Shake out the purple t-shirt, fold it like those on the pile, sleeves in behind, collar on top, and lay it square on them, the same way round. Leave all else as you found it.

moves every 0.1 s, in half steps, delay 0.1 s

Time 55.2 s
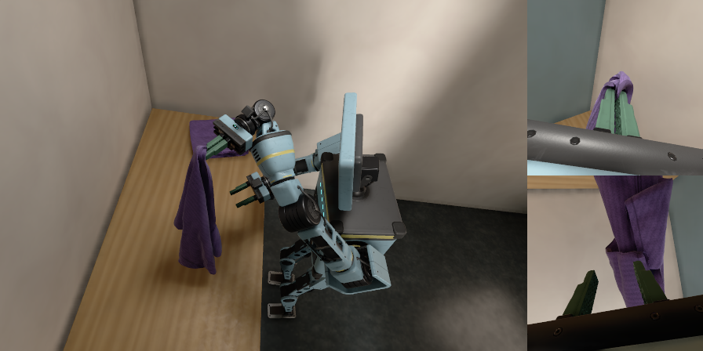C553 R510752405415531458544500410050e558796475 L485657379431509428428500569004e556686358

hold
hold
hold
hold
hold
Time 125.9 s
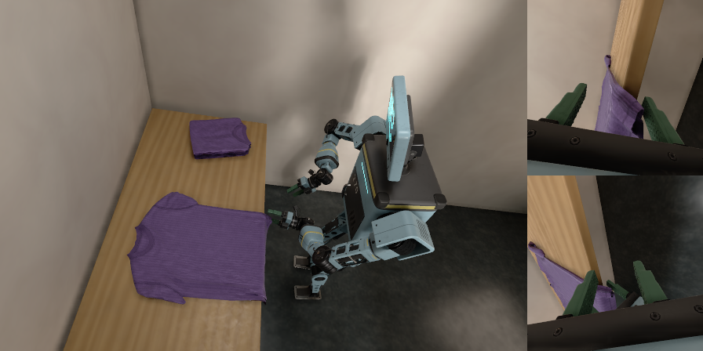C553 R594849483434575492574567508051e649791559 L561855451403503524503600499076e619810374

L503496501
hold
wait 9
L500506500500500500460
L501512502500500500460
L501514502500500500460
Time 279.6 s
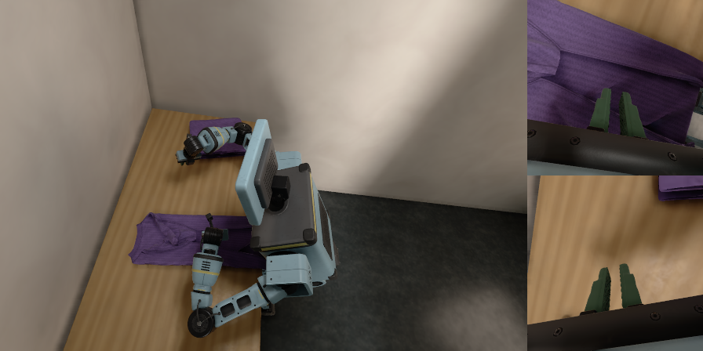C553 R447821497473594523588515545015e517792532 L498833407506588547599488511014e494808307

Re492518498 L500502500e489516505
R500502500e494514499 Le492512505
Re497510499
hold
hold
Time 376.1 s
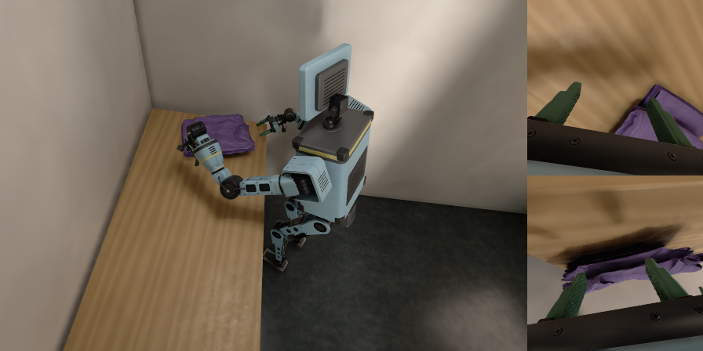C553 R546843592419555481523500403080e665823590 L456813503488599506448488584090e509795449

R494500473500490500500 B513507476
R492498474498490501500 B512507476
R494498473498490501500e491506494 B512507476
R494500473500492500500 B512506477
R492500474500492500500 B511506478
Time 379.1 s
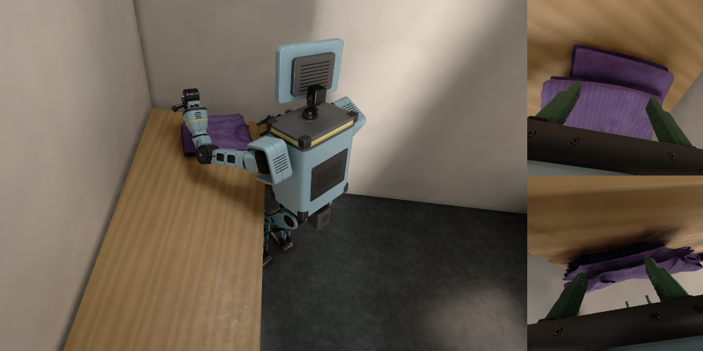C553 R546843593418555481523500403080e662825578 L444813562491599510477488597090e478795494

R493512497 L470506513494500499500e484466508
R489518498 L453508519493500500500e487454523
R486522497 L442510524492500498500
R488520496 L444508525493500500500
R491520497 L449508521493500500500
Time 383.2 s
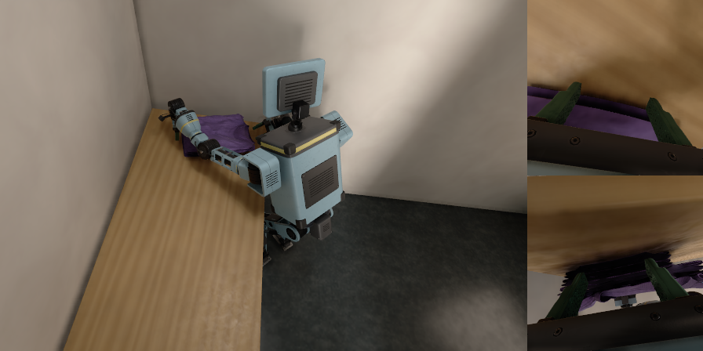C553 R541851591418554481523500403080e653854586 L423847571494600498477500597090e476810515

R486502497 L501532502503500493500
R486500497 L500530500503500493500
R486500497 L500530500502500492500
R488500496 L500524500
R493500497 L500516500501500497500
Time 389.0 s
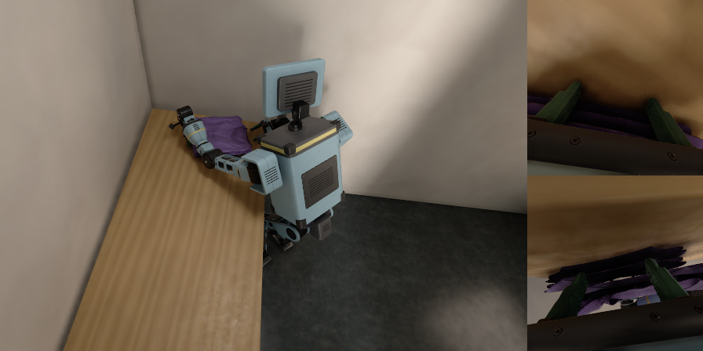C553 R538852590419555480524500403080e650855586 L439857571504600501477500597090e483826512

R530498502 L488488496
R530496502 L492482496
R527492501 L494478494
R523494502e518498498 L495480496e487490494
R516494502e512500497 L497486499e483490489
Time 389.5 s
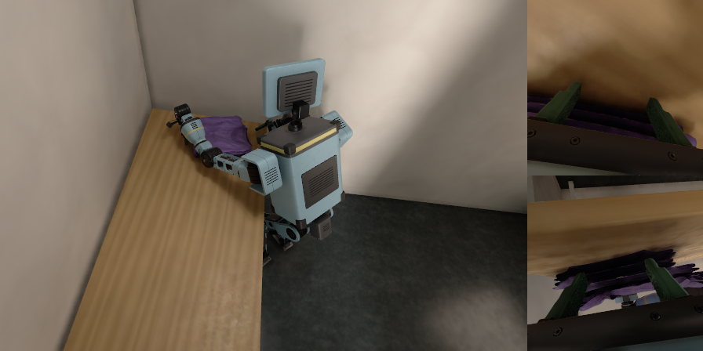C553 R546851591419555480523500403080e658853586 L437852570504600501477500597090e481823512

hold
hold
L500500500
R502500499
hold
R500502500 L500498500
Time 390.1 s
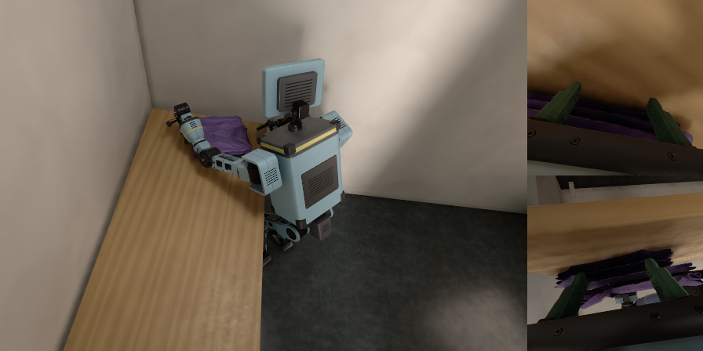C553 R548850591419555480524500403080e660853586 L437851570504600501477500597090e479822511

Re502494496 L500492500e503492501
Re503488493 L500486500e504486502
Re504484492 L500482500e504480502
Re505482489 L500478500e506476501
R500502500e507476488 L498472501501500502500e507470503
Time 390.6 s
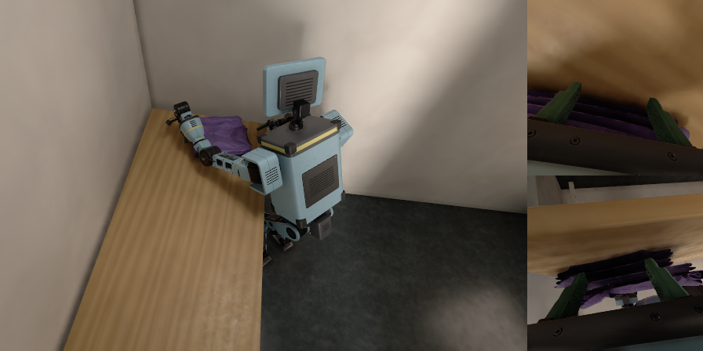C553 R548851591419555480524500403080e661851584 L437848570504600501477500597090e480819511

Re507472486 L500470500e507466503
Re507470486 L500466500e507460503
Re507468486 L500462500e507454503
R500504500e506464484 L500460500e506450501
R500504500e506462484 L500458500e507448500
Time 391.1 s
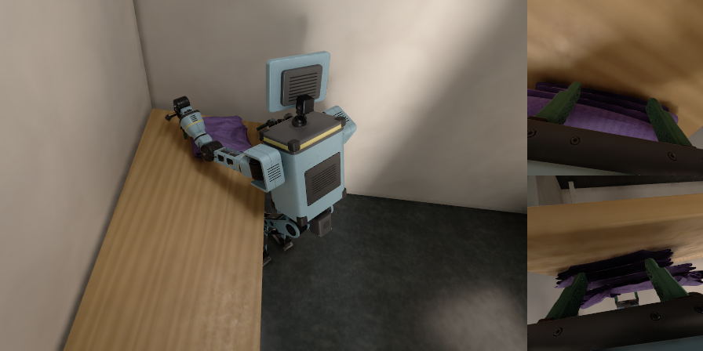C553 R548851591419555480524500403080e663843581 L436838570503600501477500597090e481808512

Re505462485 L500456500e508446502
Re503462486 L500454500e508444502
R501502497e502462484 L500456500e507442500
Re500460486 L500458500e509440499
R499500498e498458487 L500456500501500502500e512436500
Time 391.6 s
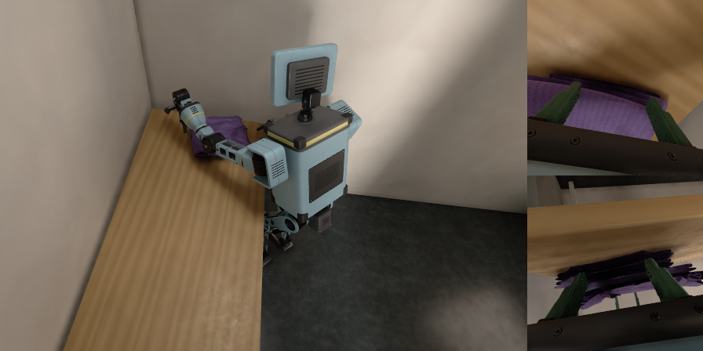C553 R548851591419555480523500403080e664832577 L436826570503600501477499597090e483793513

Re497456485 L500460500e512430500
R500500500e496456486 L500464500e513420498
Re495456484 L498468501e513408498
R500500500e494462487 L500474500e513408501
Re493470490 L500478500e512410504
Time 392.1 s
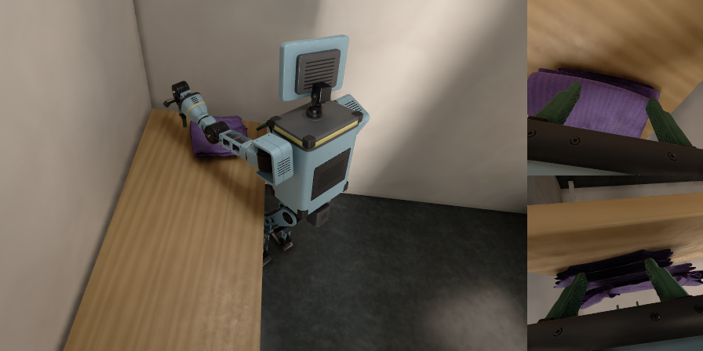C553 R548851591418554480523500403080e663820573 L436815570502600502477499597090e486771512

Re495480492 L500480500e509412506
R500498500e496484493 L500468500503500501500e506430501
R498494501e496488498 L499460503504500502500e505456497
Re497492499 L498470501e502478496
L498488501501500502500e502494499
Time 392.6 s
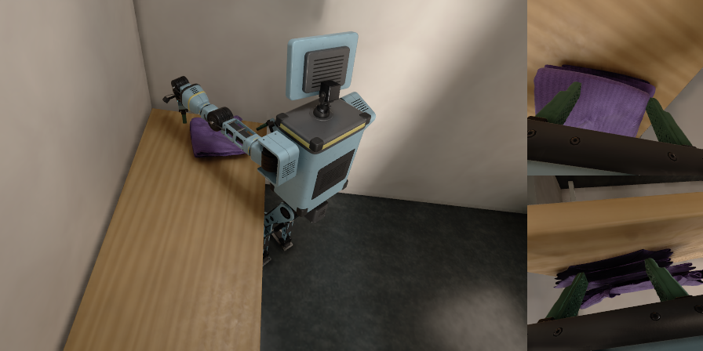C553 R547851591418555481523500403080e662814570 L436807570502600503477497597090e489751513

hold
hold
R500498500
hold
L500492500
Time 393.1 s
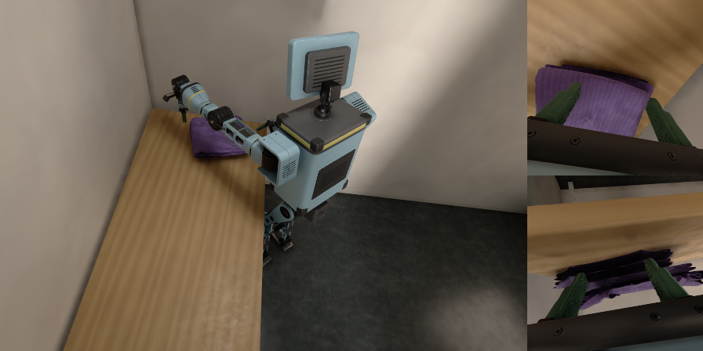C553 R548851590419555480523500403080e662814570 L436806570501600503477497597090e489750512

L505476497501504502500
L511462495499508503500
L518442491501514504500
L526416485500520507500
L526418485500520507500e488514482
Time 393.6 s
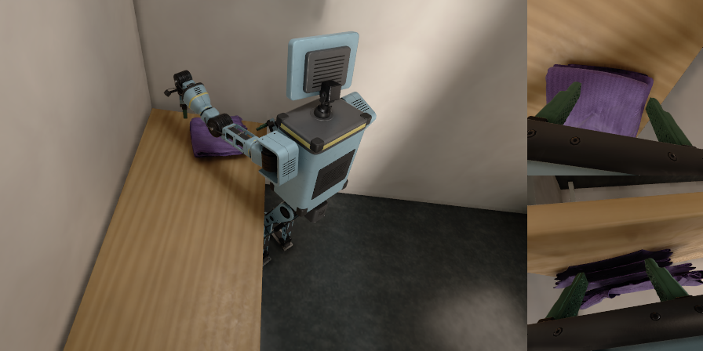C553 R548851591419555480523500403080e662814570 L439795569498600504485496599090e489759511

L519438490501516504500e466490467
L513458491498510501500e459478463
L512466492498508501500e464474466
L513464494501510502500e471472471
L514454493501512502500e473466470
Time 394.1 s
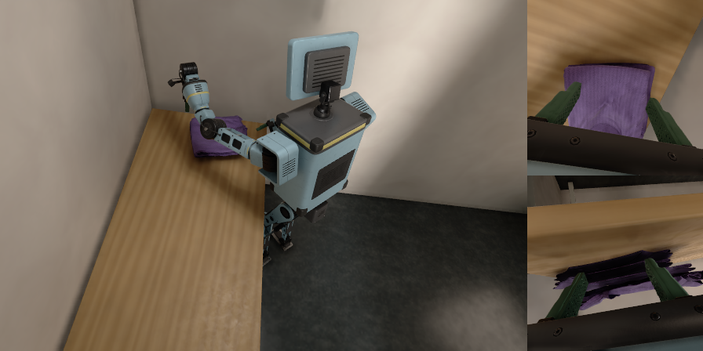C553 R548851591419555480523500403080e662814570 L444781566494600504498496600090e482759503

L523442487499516503500e467454464
L530426483499522506500e466442460
L533420481500526507500e471436459
L536432481500526507500e479444464
L534444482500524507500e485458469
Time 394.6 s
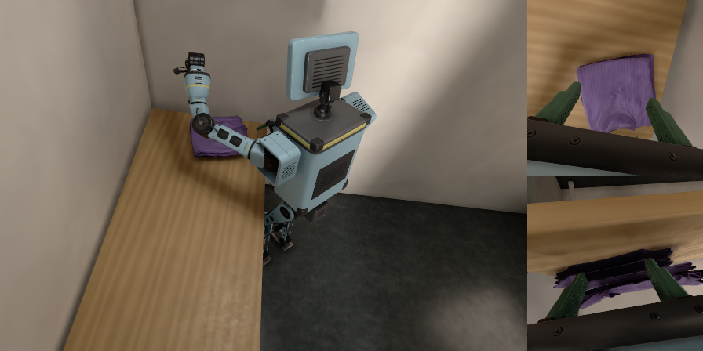C553 R548851591419555481523500403080e662814570 L452763562489599505518497598090e474745493

L534452482502524506500e489464472
L535468484502526506500e490476473
L535478484501526504500e490482473
L534490482499526503500e490484473
L536490481499528503500e490482471
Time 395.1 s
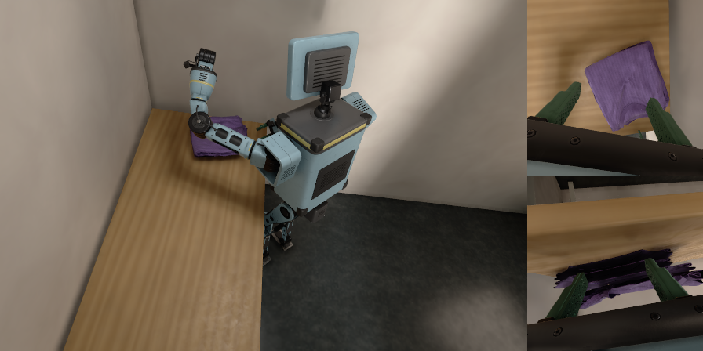C553 R548851590419555480523499403080e662814570 L462754557485598509541498591090e471737484

L537490483500528500500e491480472
L537494483500528500500e492482474
L536492481500528500500e494480473
L537492480500528500500e496478472
L538496482500528500500e495480474
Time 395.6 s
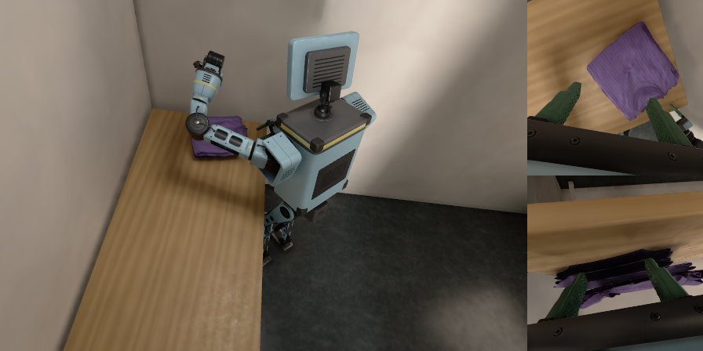C553 R548850591419555481523500403080e662814570 L472751552486598513564499576090e468731476

L538496482500528500500e496480476
L537496480500528500500e498478475
L539494479501528502500e500476474
L539498479501526502500e499480477
L540498481500528500500e499490484
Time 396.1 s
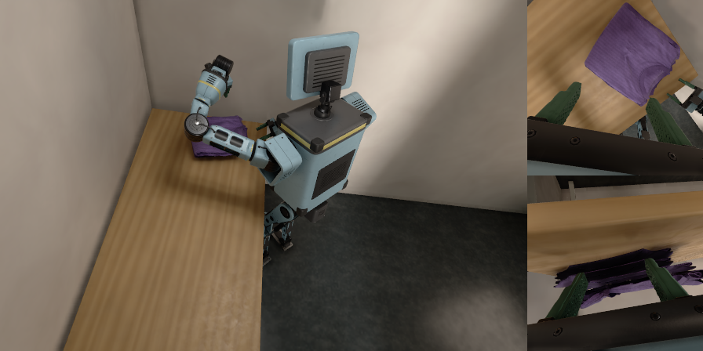C553 R548850591419555481523500403080e662814570 L483750547488598517583500556090e467726469

L539498479500528500500e498498487
L539498479500528500500
L539500479498528501500
L537500480499526503500
L532500484500520500500
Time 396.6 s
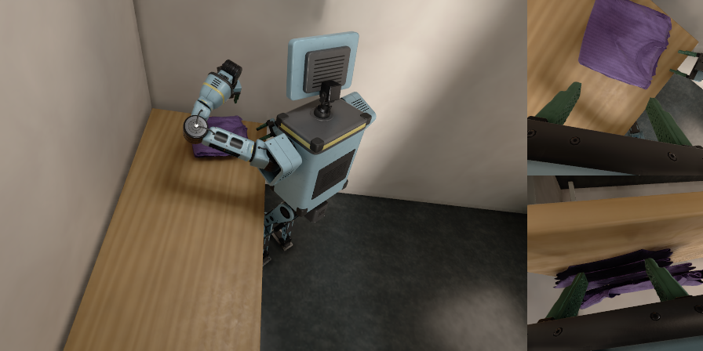C553 R548851591419555481523500403080e662814570 L494750541492598519595502532090e467724465

L521500488500514500500
L510500493500508500500
hold
hold
L500504500
L502520496499500498500
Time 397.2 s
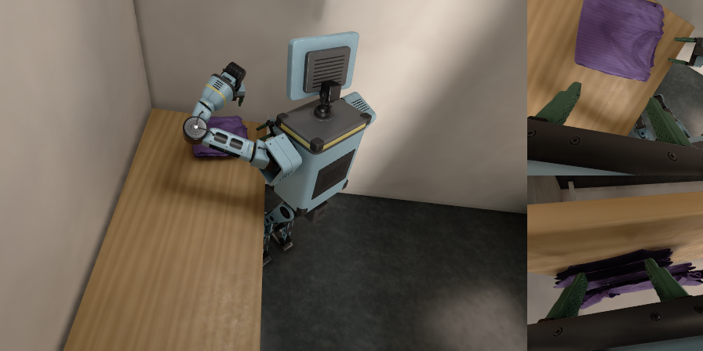C553 R548851591419555481523500403080e662814570 L498750539493598520597502523090e467725464

L504538488497500499500
L504562481494500499500
L505580478494500499500
L506588477495500496500
L506588477495500496500e496534476
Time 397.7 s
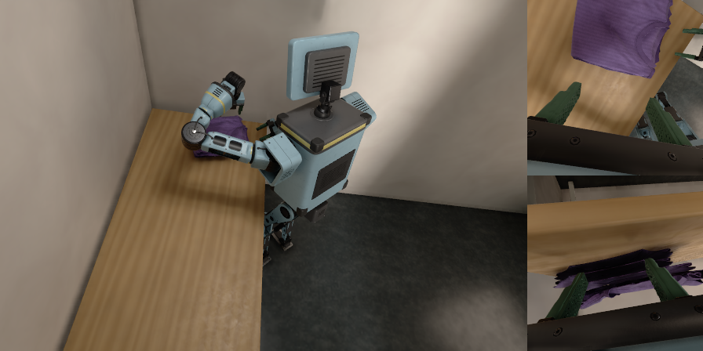C553 R548851591419555481523500403080e662814570 L499764535494598516597502523090e465731461

L506588480494500499500e497530481
L505588482494500499500
L505588485493500497500
L503588486493500497500
L503590486494500499500
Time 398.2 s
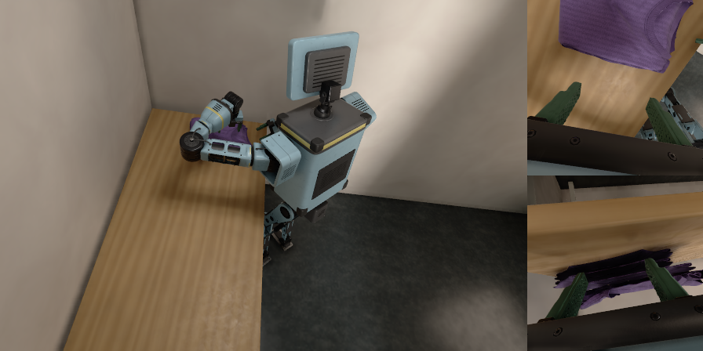C553 R548851591419555481523500403080e662814570 L500788530497599511597501523090e465741456

L504590488496500498500
L503588491495500496500e503532501
L501586494493500497500
L502588496492500498500
L502586496492500498500
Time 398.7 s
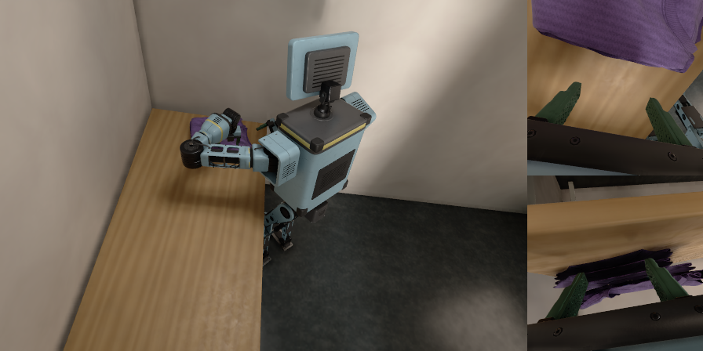C553 R548851591419555481523500403080e662814570 L501813527499600505597500523090e465752456

L501572497494500499500
L501548497497500499500
L499526498497500499500
hold
hold
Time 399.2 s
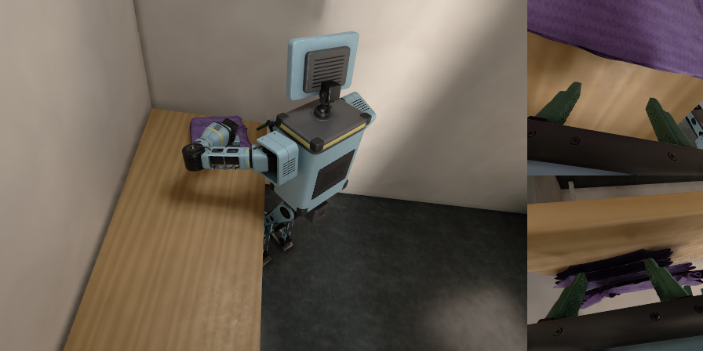C553 R548850591419555481523500403080e662814570 L501830526500600500597500523090e467759458

hold
hold
L500506500
L500512500
L500520500
L501526502
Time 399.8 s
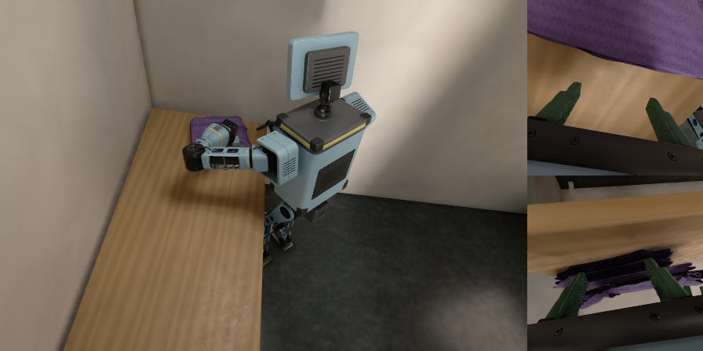C553 R548851591419555481523500403080e662814570 L501832527500600500597500523090e467760459

L501528502
L500526500
L498526501e503504505
L499526503
L499524503
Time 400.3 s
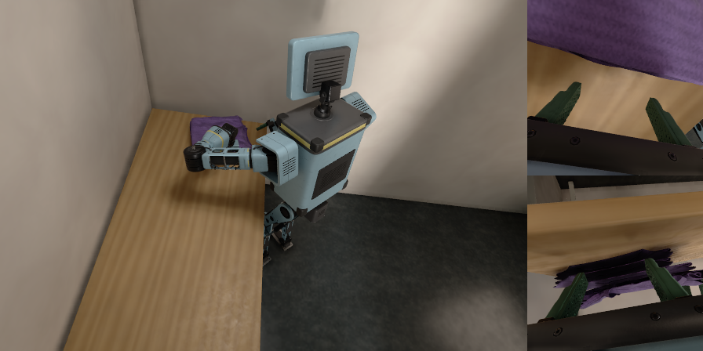C553 R548850591419555481523500403080e662814570 L501839527500600500597500523090e468763460

L501528502
L501526504
L498526504
L497526507
L498528508
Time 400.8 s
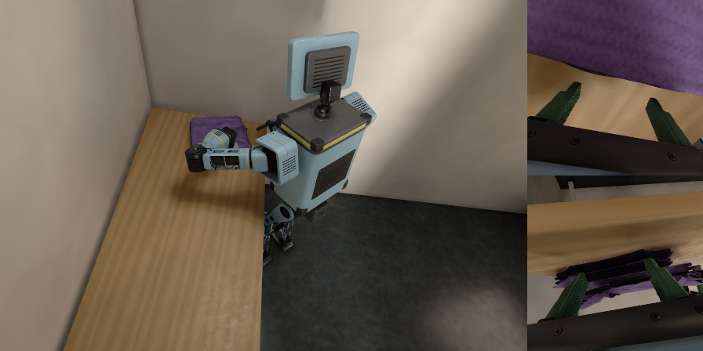C553 R548851591419555481523500403080e662814570 L500847528500600500597500523090e469766462

L499526510
L496522512
L497514517
L496508519
L494504523
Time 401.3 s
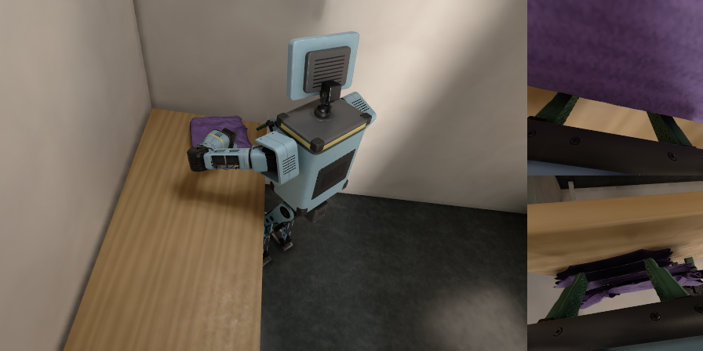C553 R548850591419555481523500403080e662814570 L500852532500600500597500523090e470769465

L494502528
L494500528
L493498526
L494498520
L495500515
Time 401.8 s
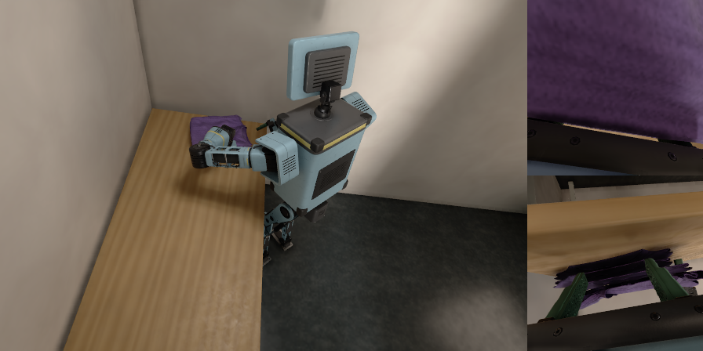C553 R548851591419555481523500403080e662814570 L498853539500600500597500523090e472770470

hold
hold
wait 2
L499500506
L497500509
L497500514
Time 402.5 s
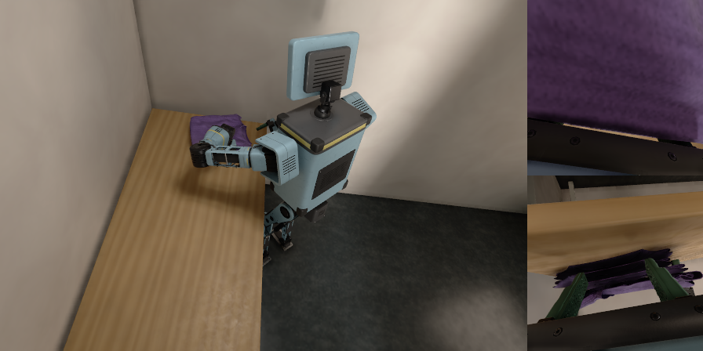C553 R548850591419555481523500403080e662814570 L498853540500600500597500523090e472771472

L497500517e501496516
L495502518e502496518
L497502517
L497500514
L498500511
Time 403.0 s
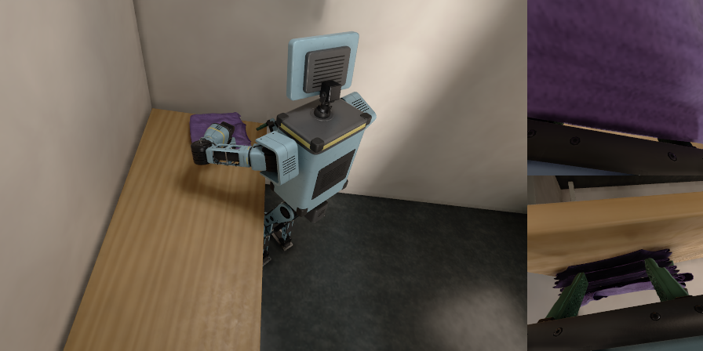C553 R548850591419555481523500403080e662814570 L497853544500600500597500523090e473770476

hold
hold
hold
R506496501 L504500481
R512492504500498500500 L508498461
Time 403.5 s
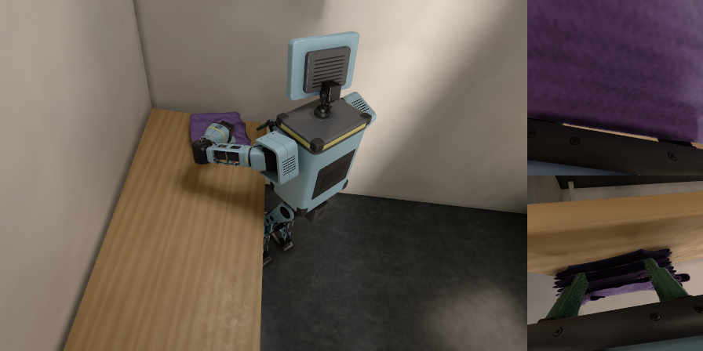C553 R548850591419555481523500403080e662814570 L496853545500600500597500523090e473770477

R518486505 L513488446
R525478505 L515472442
R529472505 L511450452
R529470505 L509430466
R526474502 L505424482e485460481
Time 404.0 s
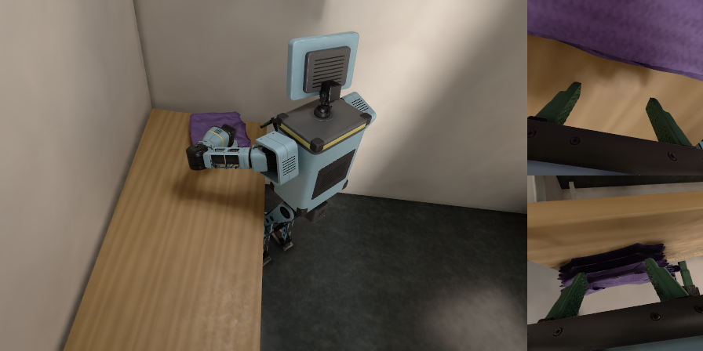C553 R554845592419555480524500403080e668811572 L500844532500600500597500523090e469767465

R521476503 L502422496e487458492
R517478501 L501422502
R517478501 L499420503
R516480499 L500420500
R514480500 L500418500
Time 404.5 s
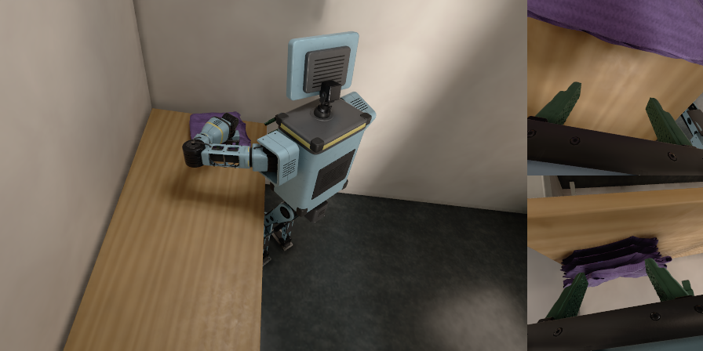C553 R560838592419555480524500403080e674808573 L500822530500600500597500523090e466757462

R514480503 L498418501
R513480501 L499418503
R514482500 L499420503500500500500e497460502
R514482500 L499424503e498460504
R514482500 L499422506503500501500e499464503
